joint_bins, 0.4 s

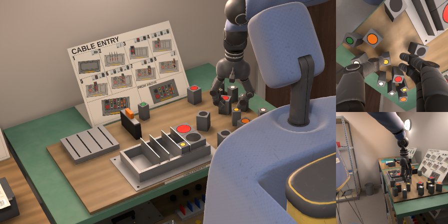R joints 126 42 -124 116 -68 16 108, 708 -244 990, 7 3 -100, 61 79 7, 38, tips 0 -32 177, 15 29 178, -15 29 178. Torso joints 619. Camera -682 598 1972, 78 -34 -53, -44 -90 -7

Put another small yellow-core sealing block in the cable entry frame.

128 132 124 123 126 127 128 65 128 128 128 128 128 128 128 128 128 128
